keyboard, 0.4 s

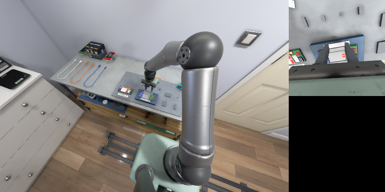R 37 634 467, 0 100 0, 91 0 -42, 40. Base. Camera 706, 0 85 53, 100 0 0

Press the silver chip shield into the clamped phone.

> a32 w83 e9
